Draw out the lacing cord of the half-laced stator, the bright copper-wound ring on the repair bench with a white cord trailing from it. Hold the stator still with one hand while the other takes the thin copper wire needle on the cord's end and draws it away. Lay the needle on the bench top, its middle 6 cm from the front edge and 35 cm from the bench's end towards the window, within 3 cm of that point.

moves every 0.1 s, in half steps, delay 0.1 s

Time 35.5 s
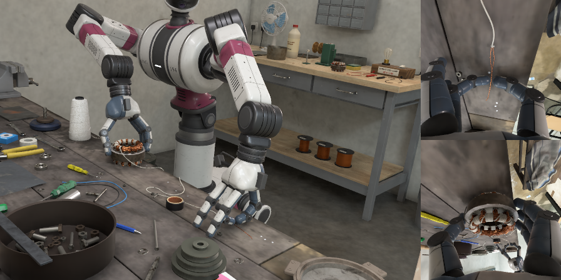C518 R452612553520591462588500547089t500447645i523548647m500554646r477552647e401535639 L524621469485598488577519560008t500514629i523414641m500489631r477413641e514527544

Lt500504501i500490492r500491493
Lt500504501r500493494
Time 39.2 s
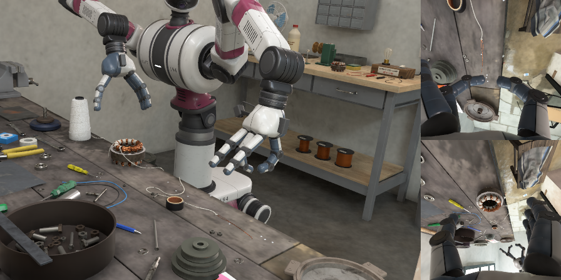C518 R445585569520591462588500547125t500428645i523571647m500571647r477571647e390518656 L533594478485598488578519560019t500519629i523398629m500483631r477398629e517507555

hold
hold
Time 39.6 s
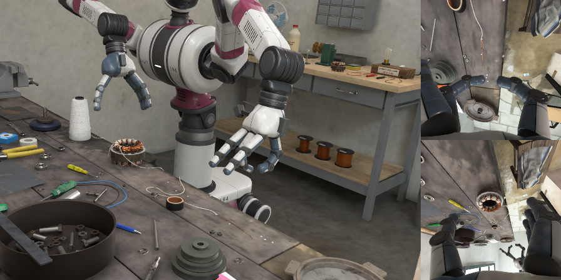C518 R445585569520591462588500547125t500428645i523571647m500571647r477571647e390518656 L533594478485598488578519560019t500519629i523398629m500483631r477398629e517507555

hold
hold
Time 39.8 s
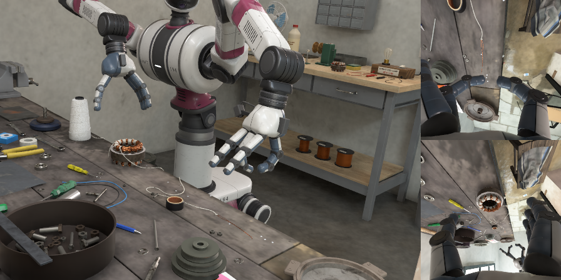C518 R445585569520591462588500547125t500428645i523571647m500571647r477571647e390518656 L533594478485598488578519560019t500519629i523398629m500483631r477398629e517507555

done
